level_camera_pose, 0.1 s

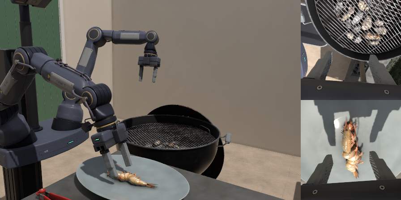R -81 361 714, 33 93 -17, 47 -1 88, 66. L -14 189 1384, -10 97 -22, 91 0 -41, 66. Camera 1255, 0 21 98, 100 -2 0
R480590429533593483547499588066 L497547596490597478591500459066

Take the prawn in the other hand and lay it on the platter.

R478579430
